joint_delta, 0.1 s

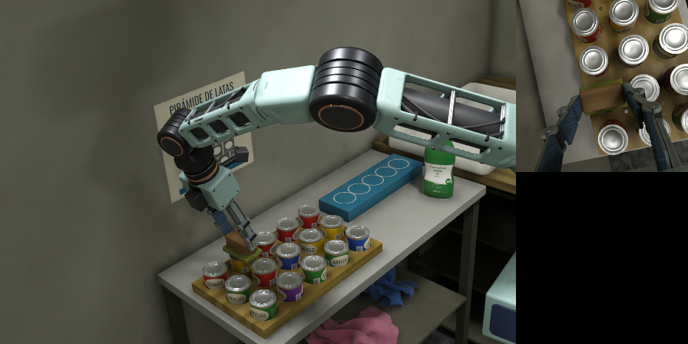R joints -40 63 -40 65 18 68 105, 616 119 101, -4 -34 -94, -99 12 0, 63. Torso joints 329. Camera -125 871 795, 59 -66 -47, -78 -62 -9

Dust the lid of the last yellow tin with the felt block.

R505495500522500482489487
